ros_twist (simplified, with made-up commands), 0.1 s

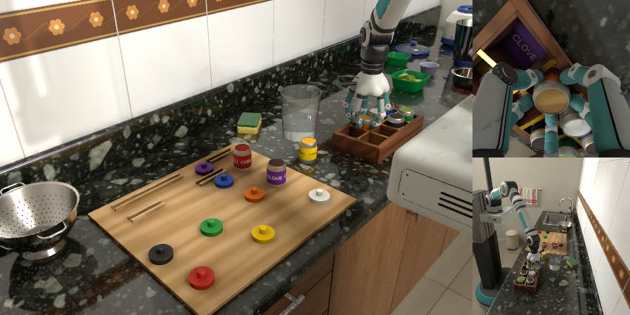R 526 -397 916, 1 -1 -100, -1 -100 1, 47, tips 0 -31 147, 30 -9 147, 19 26 147, -19 26 146, -30 -9 147. Base. Camera -30 664 1463, 63 -60 -50, -70 -71 -3

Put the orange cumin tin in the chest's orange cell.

twist: {linear: {x: 0.002, y: 0.006, z: 0.058}, angular: {x: 0.00, y: 0.00, z: 0.00}}
gripper: {position: 0.051}
thumb: {thumb_x: 0.000, thumb_y: -0.018, thumb_z: -0.001}
index: {index_x: 0.026, index_y: -0.008, index_z: 0.002}
middle: {middle_x: 0.011, middle_y: 0.022, middle_z: 0.002}
ring: {ring_x: -0.016, ring_y: 0.020, ring_z: 0.002}
little: {little_x: -0.026, little_y: -0.013, little_z: 0.002}
cmd_vel: {linear: {x: 0.000, y: 0.000}, angular: {z: 0.00}}
